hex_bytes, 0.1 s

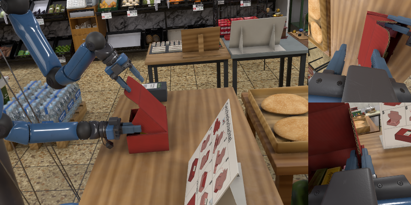R -124 624 1174, 100 1 -3, -3 1 -100, 13. L -123 460 1235, 57 82 -1, -82 57 2, 57. Base. Camera 1538, -4 41 91, 100 10 0

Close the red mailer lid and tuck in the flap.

7FD80180F800800800DD47FE80B800800800800625800800800
